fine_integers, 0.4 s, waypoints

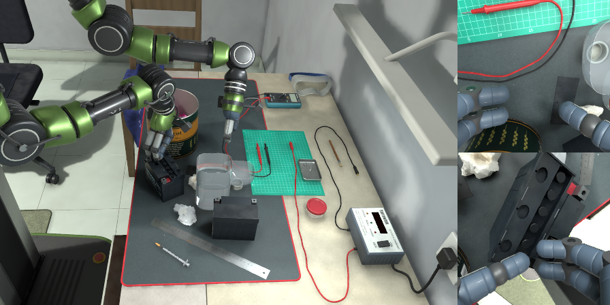R 410 100 93, -13 -32 -94, -34 -87 34, 6, tips 0 -13 129, 12 11 131, -12 11 130. L 610 195 103, -1 -2 -100, -15 -99 2, 46, tips 0 32 129, 12 -30 130, -12 -31 130. Base. Camera 555 -709 862, 5 74 -67, 100 0 7
41046,9986,9279,27471,-5207,-972,638,0,-1252,12920,1151,1127,13052,-1152,1064,13035,60970,19514,10285,31113,-2341,-111,4560,0,3200,12947,1152,-3049,13031,-1151,-3091,13046,0,0,0

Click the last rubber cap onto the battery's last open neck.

40936,10062,8978,27468,-5213,-969,608,0,-1259,12914,1152,1120,13144,-1151,986,13073,60955,19491,10298,31111,-2342,-101,4574,0,3205,12940,1151,-3062,13018,-1151,-3114,13017,53,0,-9
